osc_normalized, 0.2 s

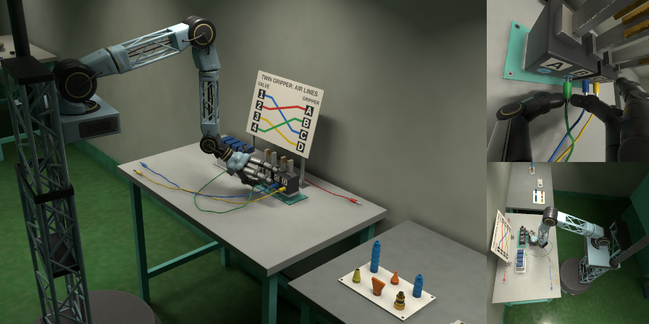R 745 -181 61, 59 -50 -63, 6 -75 66, 8, tips 0 -18 159, 30 95 176, 0 13 161, -30 95 176. Base. Camera -448 -1943 1116, 48 77 -41, 85 -53 0

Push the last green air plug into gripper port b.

[0.051, -0.001, 0.003, 0.006, -0.039, -0.047, 1.00, 0.000, 0.000, 0.000, 0.000, 0.000, 0.000, 0.000, 0.000, 0.000, 0.000, 0.000, 0.000, 0.000, 0.000, 0.000]
